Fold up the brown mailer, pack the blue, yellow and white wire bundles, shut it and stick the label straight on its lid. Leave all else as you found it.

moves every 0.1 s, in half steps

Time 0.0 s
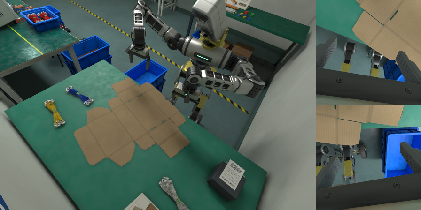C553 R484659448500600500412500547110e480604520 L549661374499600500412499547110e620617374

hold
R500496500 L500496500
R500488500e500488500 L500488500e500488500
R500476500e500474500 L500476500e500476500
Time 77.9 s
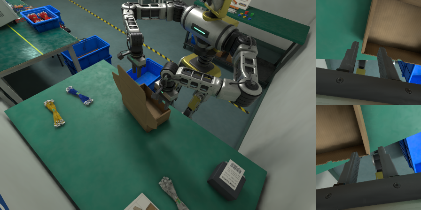C553 R483650420499600499437500577036e467597489 L521649365500600500437500577035e590597343

R510414531 L500412500e498456502
R510412533 L500412500e498460502
R512412533 L500412500e496462504
R512412533 L500412502e496458506
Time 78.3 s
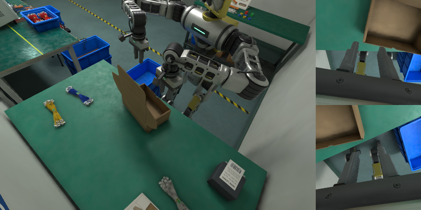C553 R486630427499600499437500577036e466587495 L521629365500600500437500577035e589587344

R510412531 L500412502
R510412531e507450520 L500418500
R512412531e513434523 L500452500
R510418531e517432525 L500486500
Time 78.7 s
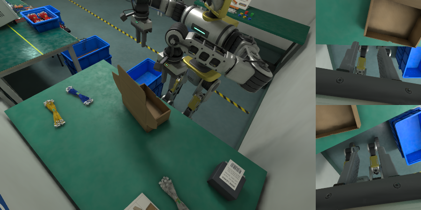C553 R488610434499600499437500577036e468576500 L522615365500600500437500577035e588579345

R505452518e513456517
R502486506
hold
hold
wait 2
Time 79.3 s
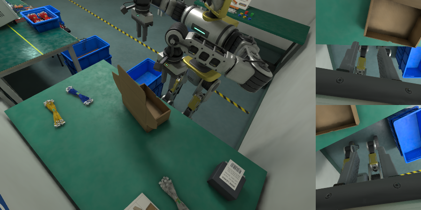C553 R489606435499600500437500577036e470570502 L521615365500600500437500577035e588579345

hold
L502502500
R502500498
hold
L500500500
hold
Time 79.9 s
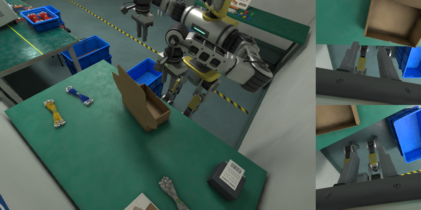C553 R489606435499600500437500577036e470570502 L522615365500600500437500577035e588580345

B503500501
B513500507
R498502500 B526500515
B539501522
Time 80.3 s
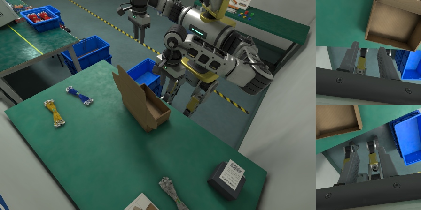C553 R484606428499600499434500575036e465570496 L519615358500600499434500575035e586579342

B550501527
L500502496 B556501531
B559502533
R500500498 B559502533
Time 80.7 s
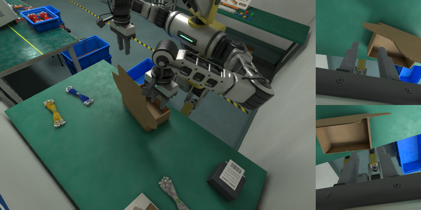C553 R469606401500600499427500569036e444570469 L511615335500600500427500569035e580580326

B555502531
B548501527
B538501521
B525500514
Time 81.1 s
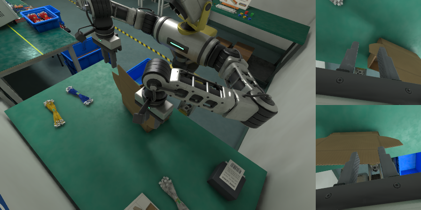C553 R460606378500600500422500563036e428570442 L506616316500600500422500563035e576580312

L500498504 B511500507
R502498506500500500500
hold
hold
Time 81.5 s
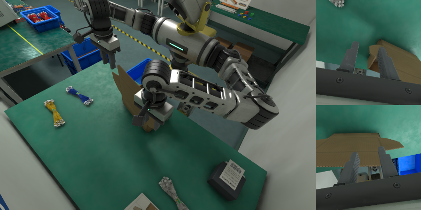C553 R459606378500600500422500562036e426570439 L506615316500600500422500562035e575580310

R500502498
hold
hold
R471530513500478500519
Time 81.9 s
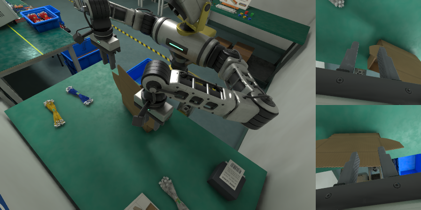C553 R459607378500600500420500560036e426570439 L506615315500600500422500562035e575580310

R441560527500458500500
R428572532500452500500
R432570530500450500500
R434568531500450500500
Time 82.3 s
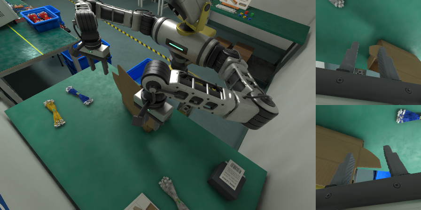C553 R444622384500600500404500527055e422581450 L506615315500600500422500562035e575580310

R432568530500450500500
R432570530500450500500
R432570530500450500500
R432568530500450502500e504522540
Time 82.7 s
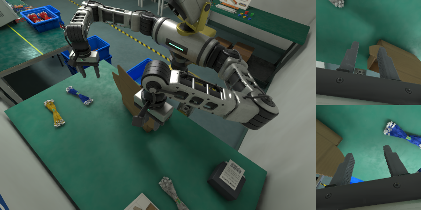C553 R428638391501600500401501489055e422590462 L506615315500600500422500562035e575580310

R432568530500452502500e506516534
R432570530500452500500
R432568530500450500500
R432568528500450502500
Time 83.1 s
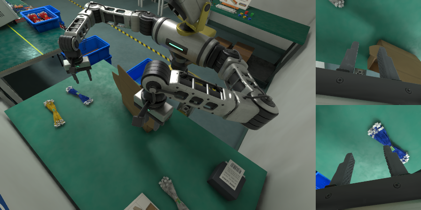C553 R413653398500600500411500454055e423594469 L506615315500600500422500562035e575580310

R434568529500450502500
R432568530500450500500
R432568530500450500500
R432570530500450500500
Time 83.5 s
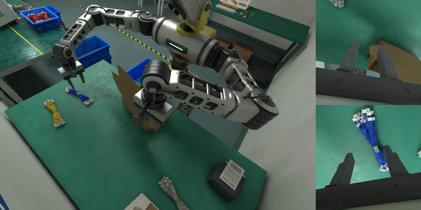C553 R400667404501600500431501427055e424598471 L506615315500600500422500562035e575579310

R438564529500452502500
R463538518500470502500
R488512503
hold
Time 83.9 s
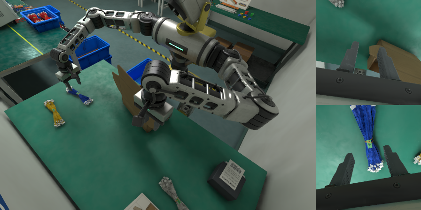C553 R391676408500600500450500414055e424601469 L506615315500600500422500562035e575580310

hold
hold
hold
R502498500
hold
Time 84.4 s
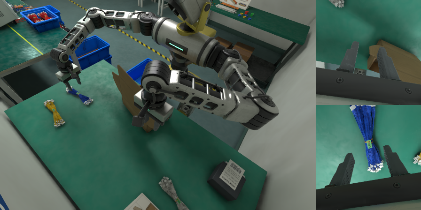C553 R392676408500600500449500414055e424601469 L506615315500600500422500562035e575580310

R500498500
hold
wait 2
R496536502498502500492
R492570506e497516482
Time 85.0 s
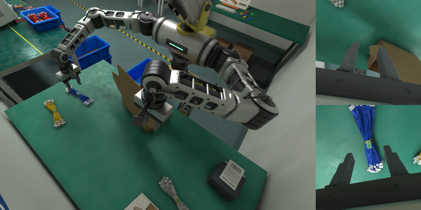C553 R391678408500600500449500414051e424602469 L506615315500600500422500562035e575579310

R492578506
R494566504500502500500
R498556504
R498544502
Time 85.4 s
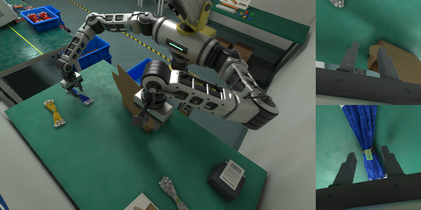C553 R390694409500600500448500415047e423607464 L506615315500600500422500562035e575579310

R498526500
hold
hold
R500498500500500500460
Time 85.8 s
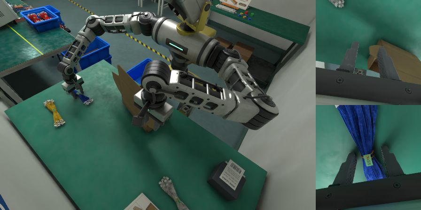C553 R390697409500600500448500415047e423608463 L506615315500600500422500562035e575579310

R500500500500500500460
R500500500500500500460
R500500500500500500477
hold
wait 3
